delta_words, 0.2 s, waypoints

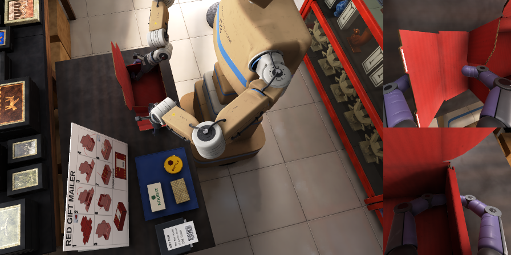R -248 1178 790, -72 69 -5, -7 0 100, 5, tips 0 -8 129, 0 13 130. L -132 1147 522, -28 92 28, -18 -34 92, 47, tips 0 31 130, 0 -32 131. Base. Camera 1191, 4 92 39, 100 -4 0

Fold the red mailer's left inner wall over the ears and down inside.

R down 2 tipleft 1 close 5t500510492i500480487 L left 5 up 23 away 16 tipnear 3 tipright 1 close 1t500500500i500502499 B500500500
